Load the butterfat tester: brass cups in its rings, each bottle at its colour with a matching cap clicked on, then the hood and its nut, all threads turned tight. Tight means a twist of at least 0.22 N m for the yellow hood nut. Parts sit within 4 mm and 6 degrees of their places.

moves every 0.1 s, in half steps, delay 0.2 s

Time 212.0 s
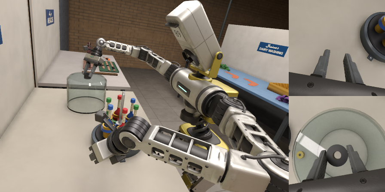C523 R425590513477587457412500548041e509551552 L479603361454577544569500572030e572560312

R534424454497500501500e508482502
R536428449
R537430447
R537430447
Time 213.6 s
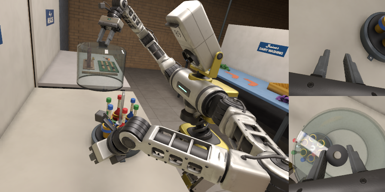C523 R456532470477587456412500547041e508524538 L479603361453577544569500572030e572560312

R548450439500488500500e501464462
R554462435499484502500e502470465
R560472434499480502500e500476469
R564486433500476500500e499480470
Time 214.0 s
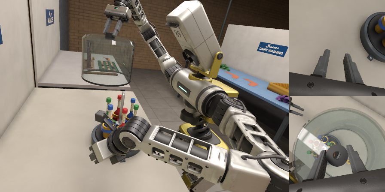C523 R466521456480587455408500540041e508516529 L479603361453577544569500572030e572560312

R564498433500476500500e497484474
R562508437500476500500e495490478
R559512444500476500500e495492479
R545512458500480500500e495496484
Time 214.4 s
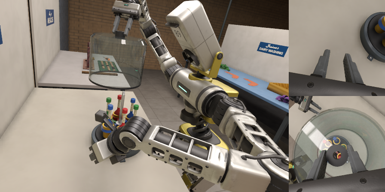C523 R480519442488587452403500523041e507512523 L479603361453577544569500572030e572560312

R529508472500488500500e496498489
R513504487500494500500e498498495
hold
hold
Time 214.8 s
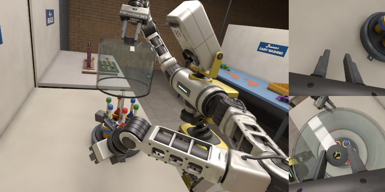C523 R489522433495587451401500511041e506511521 L479603361453577544569500572030e572560312

hold
R501496503
hold
R503496504
hold
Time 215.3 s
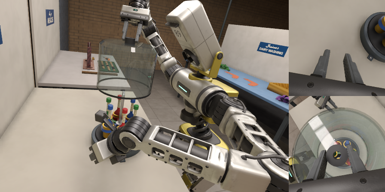C523 R489522433495587451401500510041e506511521 L479603361453577544569500572030e572560312

hold
hold
R500508500
R500524500
R500546500
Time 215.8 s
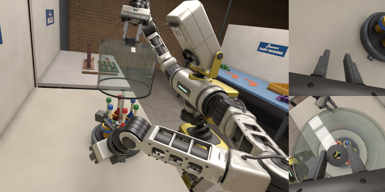C523 R489522433495587451401500510041e506512521 L479603361453577544569500572030e572560312

R500562500
R501576503
R501584503e494528526
R502588501e493526523
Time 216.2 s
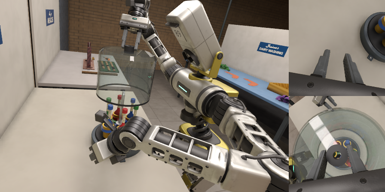C523 R489534433494587450401499510041e503517526 L479603361453577544569500572030e572560312

R502586501e490528520
R501582503e490528515
R501576503e492524512
R502560501
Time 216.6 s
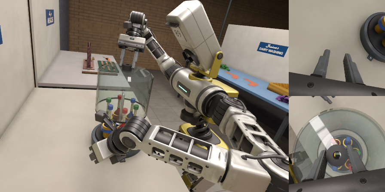C523 R489554433495586450401500510041e502524531 L479603361453577544569500572030e572560312

R502542501
R500522500
R499510502
hold
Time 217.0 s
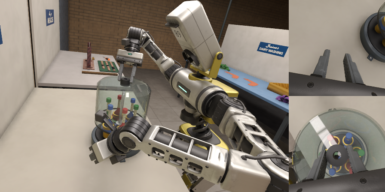C523 R489567433495587450400500510041e500527532 L479603361453577544569500572030e572560312

hold
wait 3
R501496498
hold
hold
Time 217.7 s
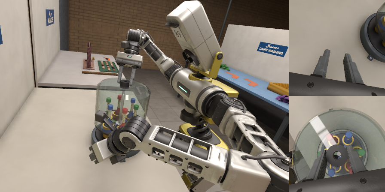C523 R489568433495587451400500510041e500527532 L479603361453577544569500572030e572560312

hold
R499508502
R500518500
R500520500
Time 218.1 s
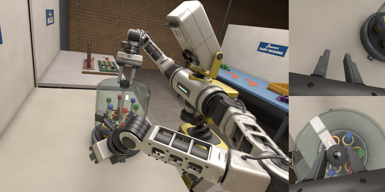C523 R489568433495587450400500510041e500527532 L479603361453577544569500572030e572560312

R502516501
R501518503
R501520503
R500520500
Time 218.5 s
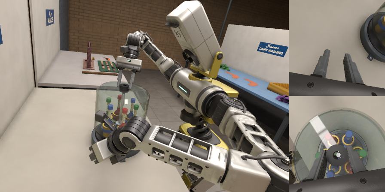C523 R489573433495587450400500510041e499529532 L479603361453577544569500572030e572560312

R500520500
R502522501
R502522501e499502502
R502520501
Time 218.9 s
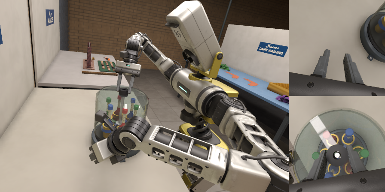C523 R489579433495587450401500510041e498531532 L479603361453577544569500572030e572560312

R500516500
R499510502
R499504502
hold
